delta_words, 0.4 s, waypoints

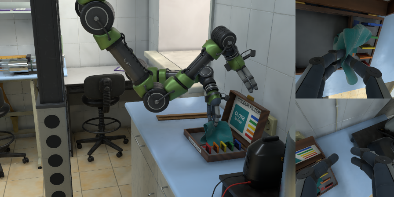R 415 409 1298, 53 80 -28, -13 -24 -96, 25, tips 0 -22 145, 12 20 147, -12 20 147. L 321 645 1483, 7 96 -26, 25 -27 -93, 0, tips 0 6 146, 12 -6 147, -12 -6 147. Base. Camera 759, 0 33 94, 100 -1 0

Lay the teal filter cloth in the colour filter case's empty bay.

R near 1 open 1t500500500i500500500m500501500 L left 16 down 59 away 61 tipaway 12 tipleft 3t500478488i500517492m500518491 B500500500
